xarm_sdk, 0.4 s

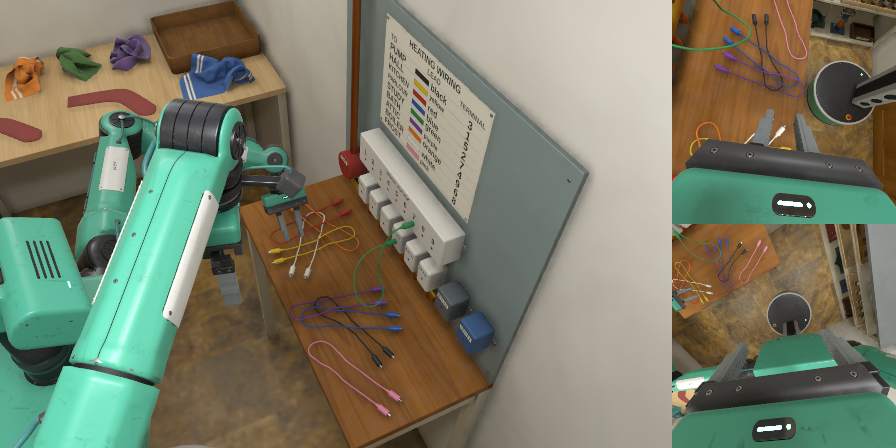R 348 5 1533, 0 0 -100, 0 -100 0, 110. L 452 514 987, 14 -56 -82, -97 -24 0, 30. Base. Camera 417 -467 2110, 10 66 -74, 99 -16 -1
right.set_servo_cartesian([347.8, 5.5, 1533.2, 179.9, 0.1, 0.0])
right.set_gripper_position(850)
left.set_servo_cartesian([452.0, 514.3, 987.3, -180.0, -35.1, -76.1])
left.set_gripper_position(236)
base.move(0.0, 0.0, 0.0)

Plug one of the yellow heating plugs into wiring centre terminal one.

right.set_servo_cartesian([348.0, 5.5, 1533.2, 180.0, 0.1, 0.0])
left.set_servo_cartesian([451.5, 534.1, 987.1, -179.7, -34.5, -94.0])
base.move(0.2, 0.0, 0.0)
